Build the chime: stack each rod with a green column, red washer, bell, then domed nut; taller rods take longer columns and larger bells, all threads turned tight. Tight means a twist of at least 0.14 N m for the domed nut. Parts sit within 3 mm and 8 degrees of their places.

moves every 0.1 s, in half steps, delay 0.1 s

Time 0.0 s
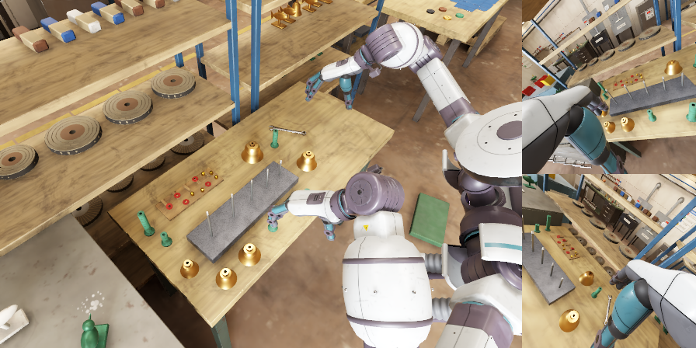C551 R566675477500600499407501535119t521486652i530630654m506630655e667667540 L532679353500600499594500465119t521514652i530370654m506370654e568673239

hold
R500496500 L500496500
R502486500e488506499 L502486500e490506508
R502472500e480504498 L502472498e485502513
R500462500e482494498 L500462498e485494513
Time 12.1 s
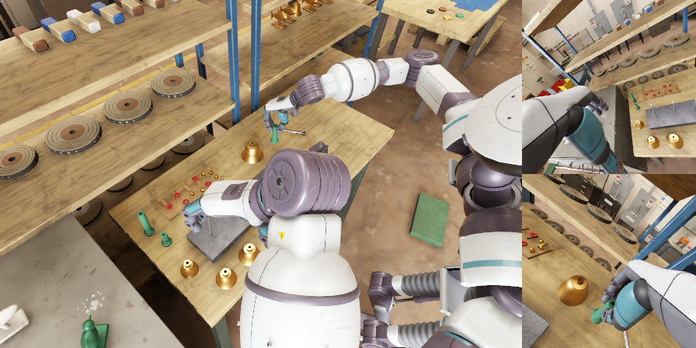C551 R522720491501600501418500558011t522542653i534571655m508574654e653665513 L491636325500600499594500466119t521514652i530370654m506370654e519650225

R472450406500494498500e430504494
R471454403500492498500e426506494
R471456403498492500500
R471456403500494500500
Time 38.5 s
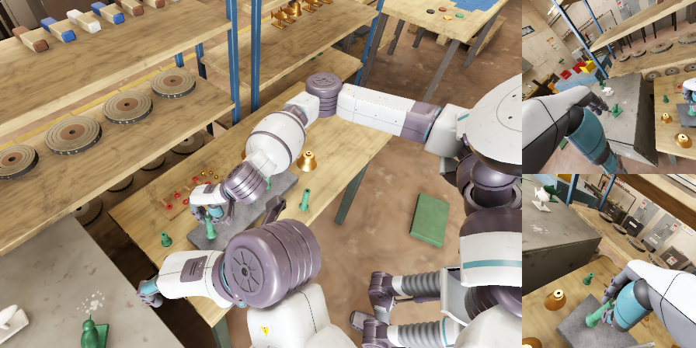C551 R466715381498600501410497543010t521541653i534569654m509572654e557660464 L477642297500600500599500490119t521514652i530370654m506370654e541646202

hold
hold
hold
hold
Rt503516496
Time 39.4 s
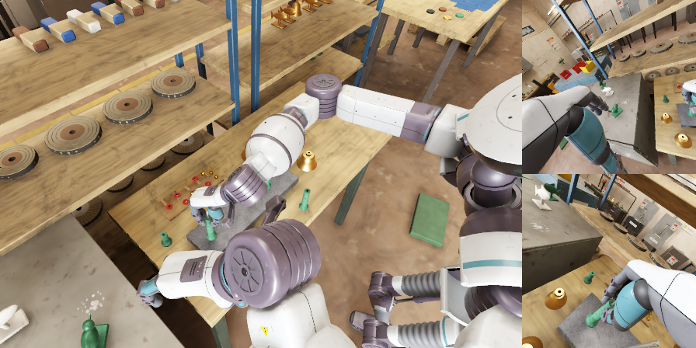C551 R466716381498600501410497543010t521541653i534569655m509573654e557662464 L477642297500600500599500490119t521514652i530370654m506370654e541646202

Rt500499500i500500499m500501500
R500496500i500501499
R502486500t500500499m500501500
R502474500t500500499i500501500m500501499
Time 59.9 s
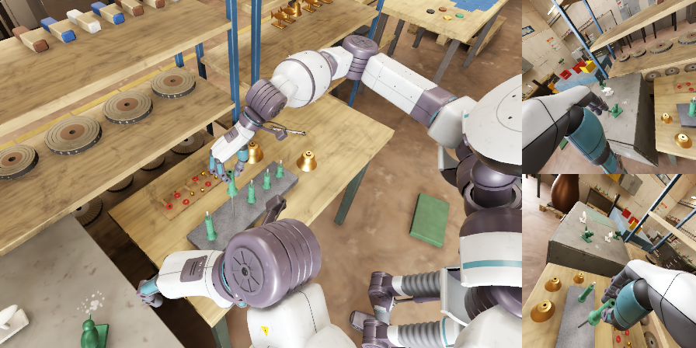C551 R483685401500600500408500461010t521541653i534570655m509572654e586644494 L477642297500600500599500490119t521514652i530370654m506370654e541646202

hold
R500498498
R499502494
R499504494
R499504496
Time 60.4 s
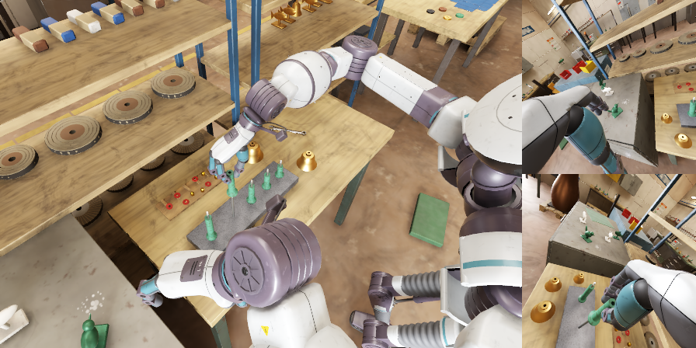C551 R483685401500600500408500461010t521541653i534570655m509572654e585644494 L477642297500600500599500490119t521514652i530370654m506370654e541646202

R500504498
R500508500
R502510500
R500510500
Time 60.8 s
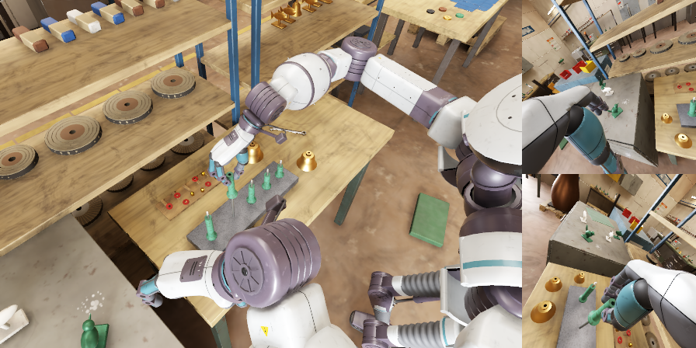C551 R483687400500600500408500461010t521541653i534570655m509572654e585645493 L477642297500600500599500490119t521514652i530370654m506370654e541646202

R500510500
R500508500
hold
hold
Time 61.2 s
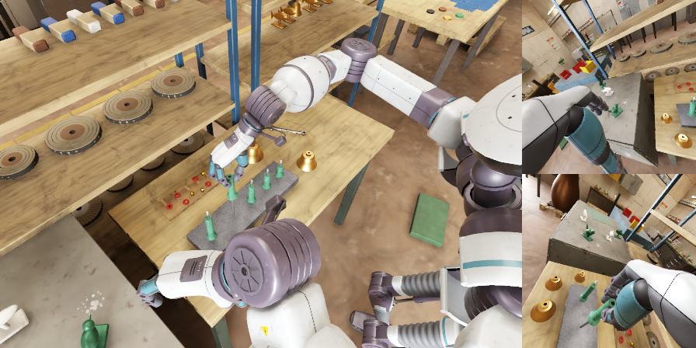C551 R483689400500600501408500461010t521541653i534570655m509572654e585646493 L477642297500600500599500490119t521514652i530370654m506370654e541646202

hold
hold
R500504500
R500512500
R502528500
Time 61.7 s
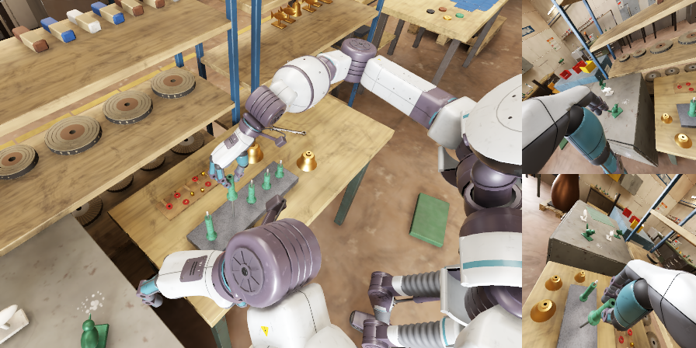C551 R483690400500600501408500461010t521541653i534570655m509572654e585646494 L477642297500600500599500490119t521514652i530370654m506370654e541646202

R502540500498500502500
R502560500497500503500
R503572503497500503500e513536507
R502578502e509536504
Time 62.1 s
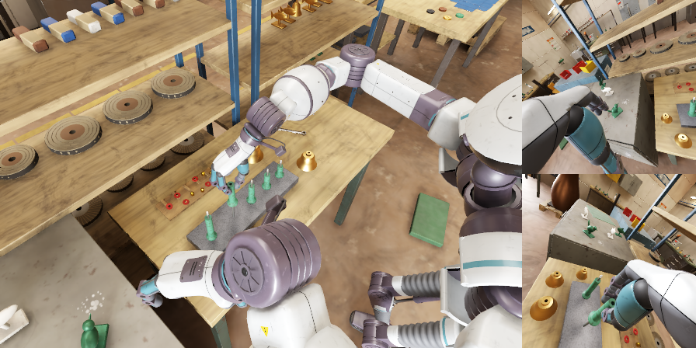C551 R483701400499600499408499461010t521541653i534570655m509572654e586651494 L477642297500600500599500490119t521514652i530370654m506370654e541646202

R500574500e504536499
R500564500e504534499
R500550500e504526499
R500534500e502518498
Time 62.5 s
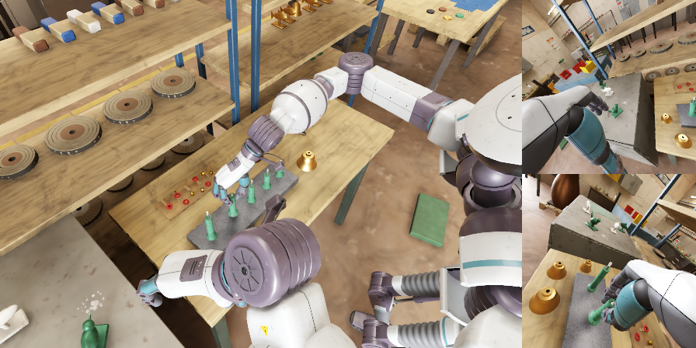C551 R483716401498600499408498461010t521541653i534570655m509572654e588659494 L477642297500600500599500490119t521514652i530370654m506370654e541646202

R500518498e502510500
R500508498e500504500
Re500504500
R500496500
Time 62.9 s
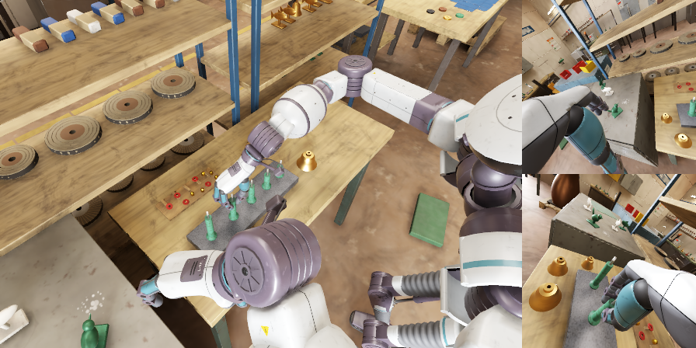C551 R483720401498600499408498461010t521541653i534570655m509572654e588662494 L477642297500600500599500490119t521514652i530370654m506370654e541646202

hold
Rt500517495
hold
R500500500t500509498i499495499m500496499
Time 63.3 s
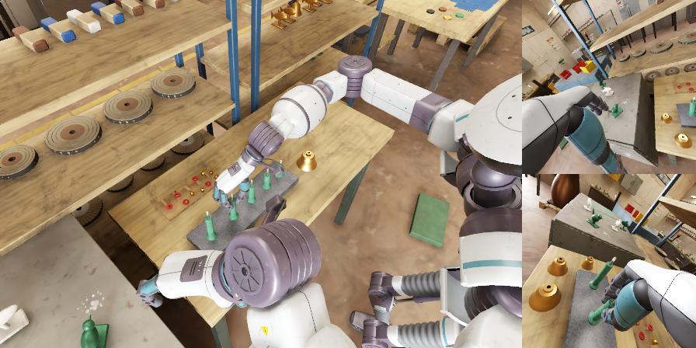C551 R483720401498600499408498461010t521541653i534570655m509572654e588662494 L477642297500600500599500490119t521514652i530370654m506370654e541646202

Rt501500500i500501500m500499500
Rt501500500m500501500
Rt501500500
R500494500t500500499i500501499m500501499
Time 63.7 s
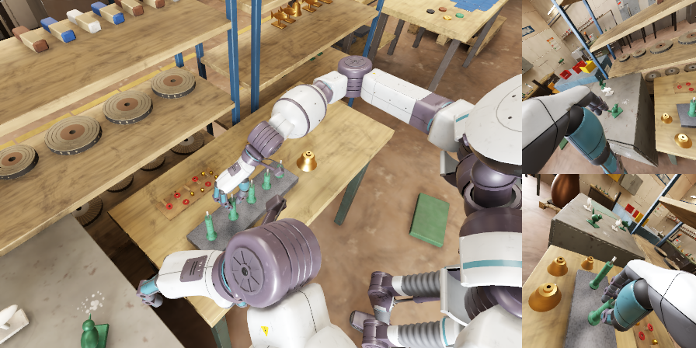C551 R483720401498600499408498461013t521539653i534572655m509574655e588662494 L477642297500600500599500490119t521514652i530370654m506370654e541646202

R500484500t500499500i500501500
R500464500t500495500i500505500m500505500
R502444500t500491500i500512500m500510500
R498432502t500493500i500510500e497460503
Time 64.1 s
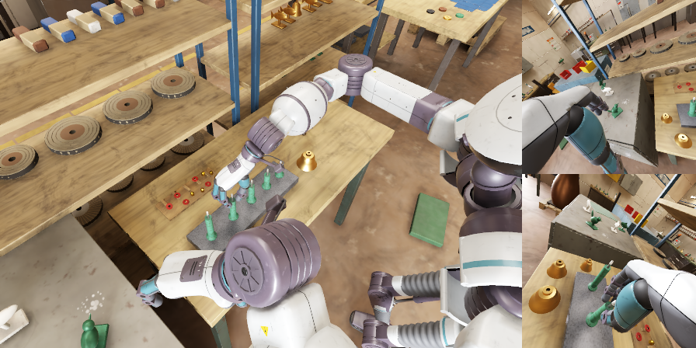C551 R483715401498600499408498461019t521536653i534575655m509577654e588660494 L477642297500600500599500490119t521514652i530370654m506370654e541646202

R491432504t500498500i500506500m500504500
R475450511500502498500
R459478517500504498500t501502500
R452510520501506496500
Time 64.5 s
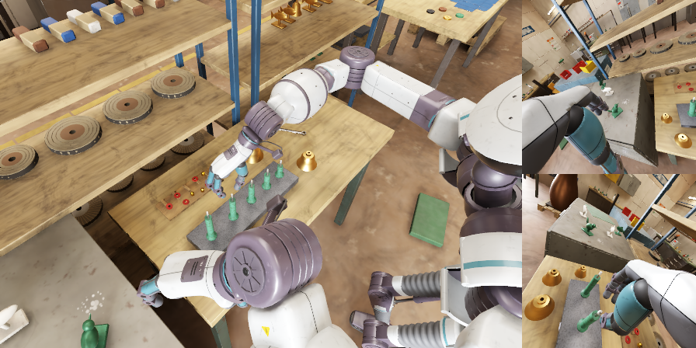C551 R480703402499600499408498461031t521532653i534583655m509583654e586653494 L478642297500600500599500490119t521514652i530370654m506370654e541646202

R457540519
R468560513502502498500
R486566507502502500500
R496554501
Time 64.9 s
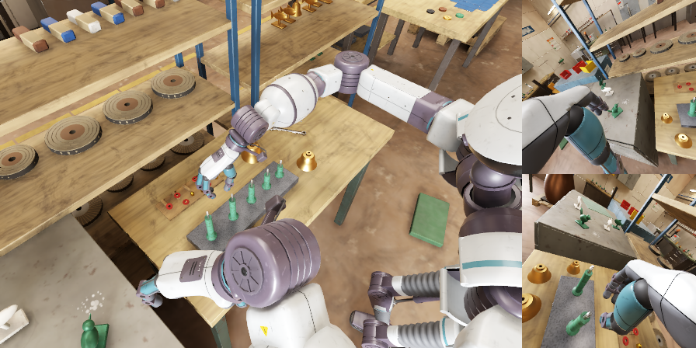C551 R472712406501600500407501464030t521533653i534583655m509583654e582656491 L477642297500600500599500490119t521514652i530370654m506370654e541646202

R500536500
R500520498
hold
R500502500
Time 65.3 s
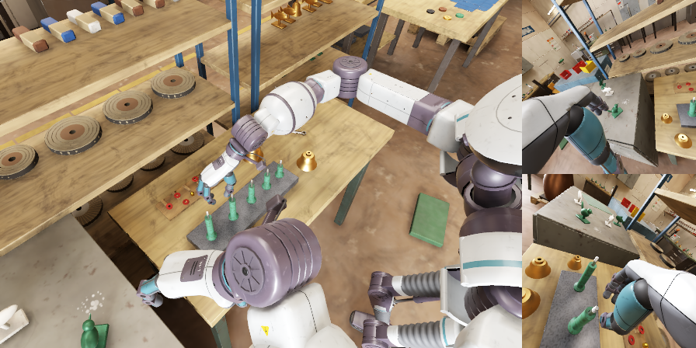C551 R472718406500600500407500464030t522533653i534583655m509583654e582661491 L477642297500600500599500490119t521514652i530370654m506370654e541646202

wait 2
Rt500499500i500502500m500499500
Rt499489502i498514503m499491495
Rt499473503i496530503m498477473
Rt500461499i493537499m499475455
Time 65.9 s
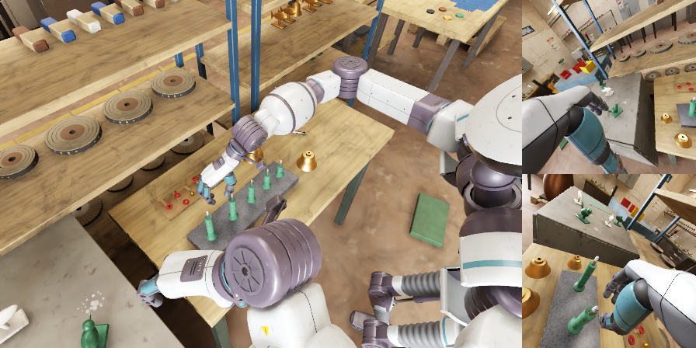C551 R472719406500600500407500464033t521531654i534587656m508580653e583661491 L477642297500600500599500490119t521514652i530370654m506370654e541646202

Rt501467497i490531495m502485452
Rt501478496m503494467
Ri495507497m500497487
Rm500499494
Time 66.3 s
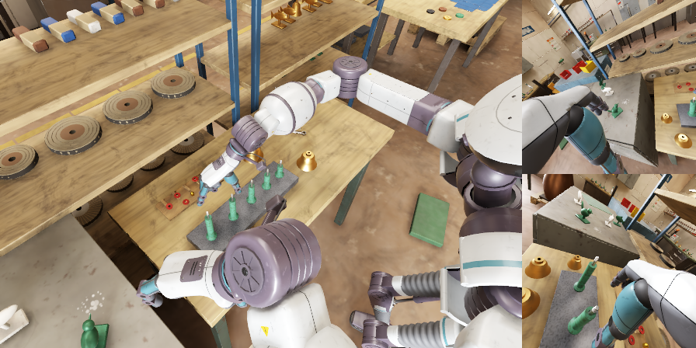C551 R472719406500600500407500464081t521490653i523628654m508556599e583661491 L477642297500600500599500490119t521514652i530370654m506370654e541646202

hold
hold
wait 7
R498500502t500502500i500491502
R495500503t500505501i500487502
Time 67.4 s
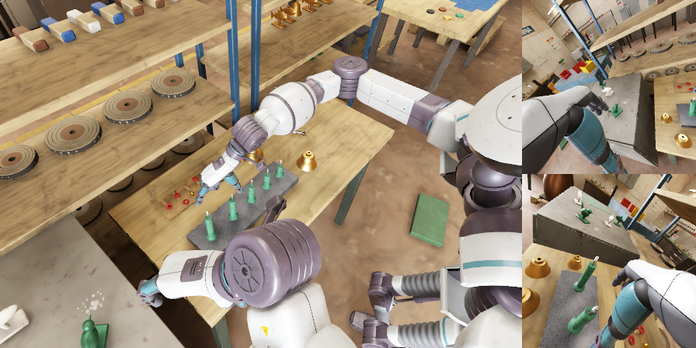C551 R472719406500600500407500464085t521486652i522629652m508555593e583661491 L477642297500600500599500490119t521514652i530370654m506370654e541646202

R491502504500502500500t500508501i500485501
R484504507500504500500t500509501i500488501
R477506511500506498500t500510500i500489500
R472506514500508498500t500511500i500490497
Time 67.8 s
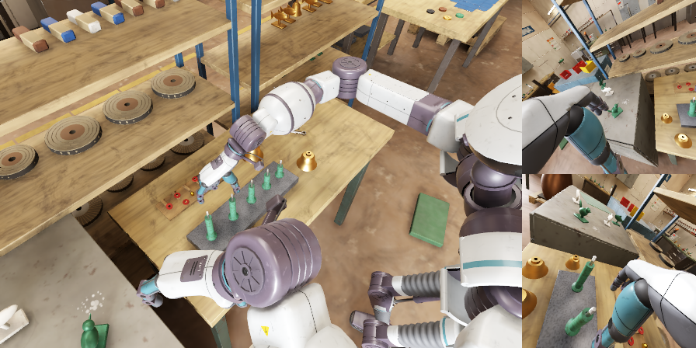C551 R470719407500600500406500466069t522495653i522613654m508555593e582661490 L478642297500600500599500490119t521514652i530370654m506370654e541646202

R466506515500508500500t499511500i500489491
R462508516500508500500t500511500i502490486e481496485
R459510519500510498500t500510496i502491484
R459510519502510498500t501511489i502491489
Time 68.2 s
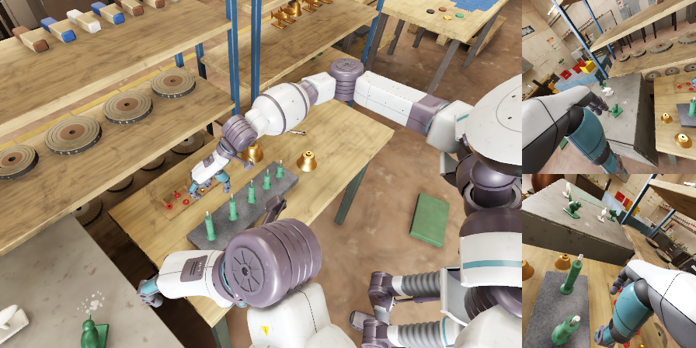C551 R463720410502600500404501471047t521508653i523597646m508555593e578661487 L477642297500600500599500490119t521514652i530370654m506370654e541646202

R461508518502508500500t502511483i501492495
R464506516500508500500t502509484i501497499
R470506514500508500500t501508490i500497500
R475506509502506500500t500506497i500499500
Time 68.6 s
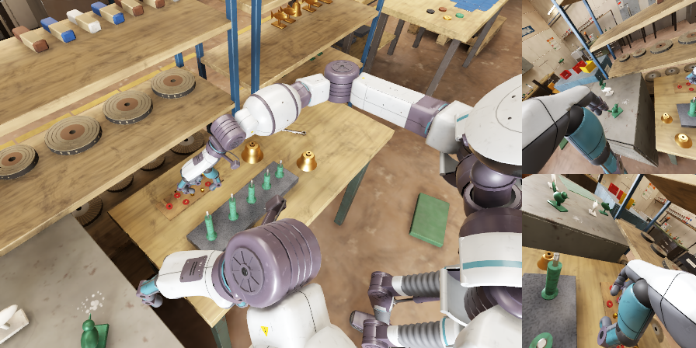C551 R455722414503600500403503477028t524523637i525587635m508555593e574661484 L477642297500600500599500490119t521514652i530370654m506370654e541646202

R482504508502504500500t500500503i501497499m500500499
R486502509500504500500t500497500i500499500
R486502509500504500500t500500498
R482504508500504500500
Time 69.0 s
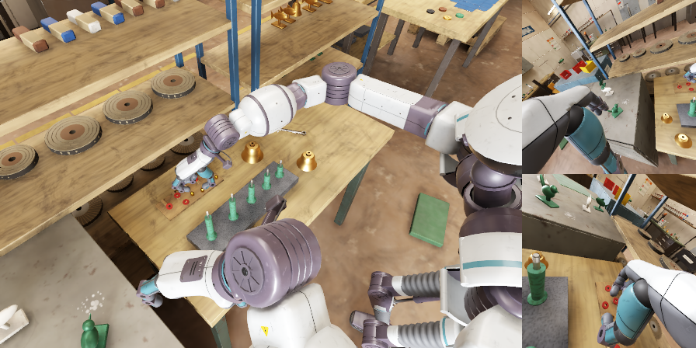C551 R451723416504600501402504481024t524526636i526585635m508555593e572661482 L477642297500600500599500490119t521514652i530370654m506370654e541646202

R475506511500506500500t500503499
R471510512500506498500i500499500
R465512517502508498500t501504499i501495498m500500498
R459516517502510498500t500501500i500501500m500500501
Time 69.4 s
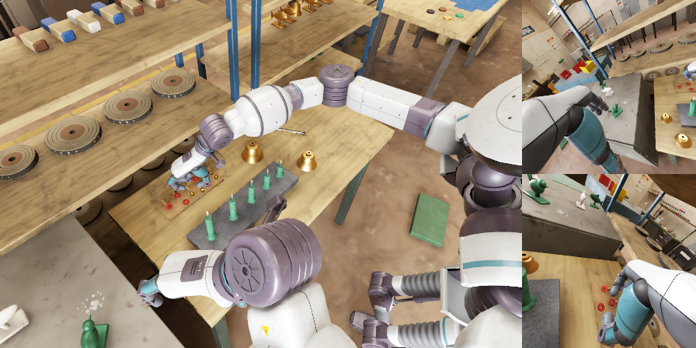C551 R446724419504600500401504485022t524528633i525585635m508555593e569662479 L478642297500600500599500490119t521514652i530370654m506370654e541646202

R457520519500510500500t500501500i500501500m500500501
R457524519500510500500t500501501
R459528519500510500500
R464530516502508498500
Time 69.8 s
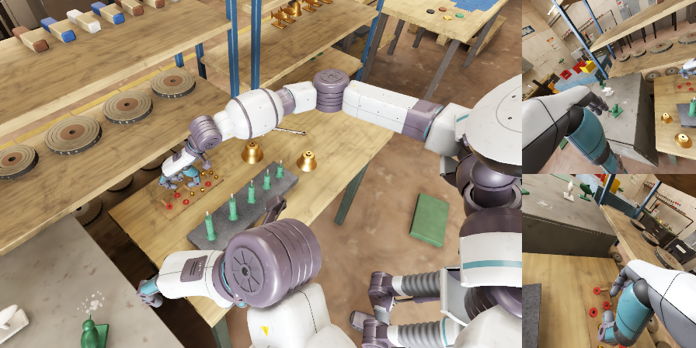C551 R437728423506600500401506492020t524530633i525585635m508555593e564663473 L477642297500600500599500490119t521514652i530370654m506370654e541646202

R472532514502506498500
R477532509502504500500
R486530507500504502500
R491526502
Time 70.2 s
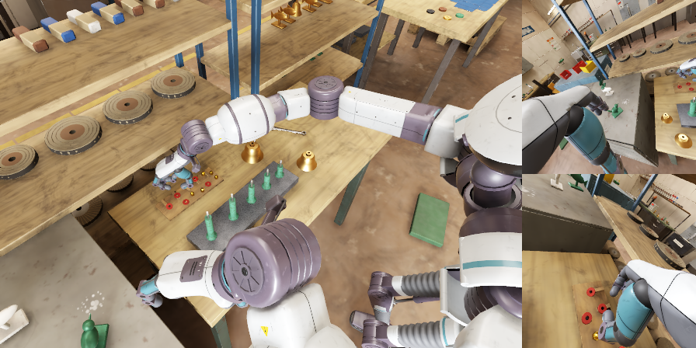C551 R431735426507600500400507497019t524531634i525585635m508555593e560666467 L477642297500600500599500490119t521514652i530370654m506370654e541646202

R495522503
R498518502
R500512502
R500506500
